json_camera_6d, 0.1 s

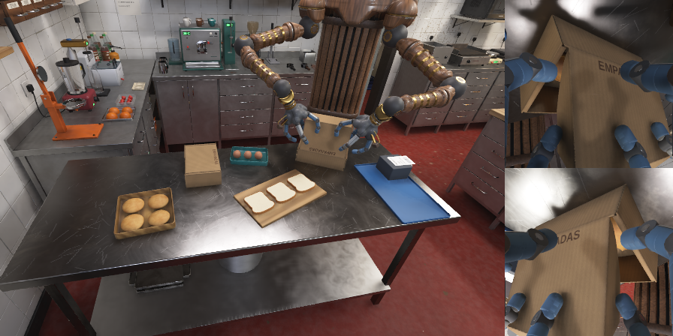R 273 -173 1411, 48 69 54, 8 -64 76, 101, tips 0 -59 179, 60 0 179, 1 61 179, -60 -1 179. L 469 -128 1361, -43 47 77, -56 53 -64, 100, tips 0 59 179, 59 0 179, 1 -60 179, -60 1 179. Base. Camera 1723, 4 -81 -59
{"right": {"position": [0.273, -0.173, 1.411], "rotation": [-0.872, 0.327, 0.364, 0.077, -0.644, 0.761], "gripper": 0.101, "thumb": [0.000, -0.059, 0.179], "index": [0.060, 0.000, 0.179], "middle": [0.001, 0.061, 0.179], "ring": [-0.060, -0.001, 0.179]}, "left": {"position": [0.469, -0.128, 1.361], "rotation": [0.709, 0.705, -0.031, -0.557, 0.532, -0.638], "gripper": 0.100, "thumb": [0.000, 0.059, 0.179], "index": [0.059, 0.000, 0.179], "middle": [0.001, -0.060, 0.179], "ring": [-0.060, 0.001, 0.179]}, "base": [0.000, 0.000, 0.000]}

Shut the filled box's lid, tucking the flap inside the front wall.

{"right": {"position": [0.276, -0.172, 1.427], "rotation": [-0.894, 0.347, 0.282, 0.071, -0.512, 0.856], "gripper": 0.100, "thumb": [0.000, -0.059, 0.179], "index": [0.059, 0.000, 0.179], "middle": [0.000, 0.060, 0.179], "ring": [-0.059, 0.000, 0.179]}, "left": {"position": [0.473, -0.126, 1.376], "rotation": [0.683, 0.721, -0.113, -0.547, 0.403, -0.734], "gripper": 0.100, "thumb": [0.000, 0.060, 0.179], "index": [0.059, 0.000, 0.179], "middle": [-0.001, -0.059, 0.179], "ring": [-0.060, -0.001, 0.179]}, "base": [0.000, 0.000, 0.000]}
